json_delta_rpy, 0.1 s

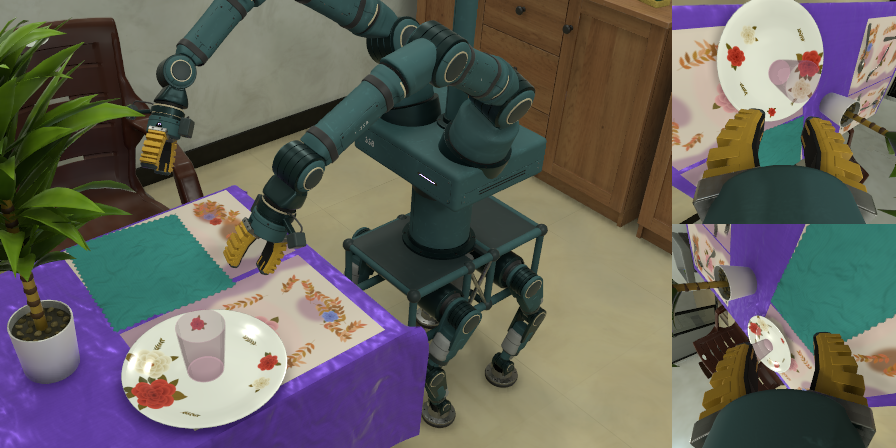R 756 -103 223, 53 39 -75, -54 -53 -65, 58. L 767 268 215, 48 -11 -87, 83 -25 50, 42. Camera 1327 1264 1109, -49 -65 -58, -80 60 0

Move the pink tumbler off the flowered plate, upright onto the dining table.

{"right": {"position": {"x": 12.0, "y": 1.1, "z": -4.2}, "rotation": {"roll": 2.0, "pitch": -0.9, "yaw": -2.4}, "grip": 0.62}, "left": {"position": {"x": 15.8, "y": -1.7, "z": -10.1}, "rotation": {"roll": -0.7, "pitch": -0.4, "yaw": 2.0}, "grip": 0.46}}
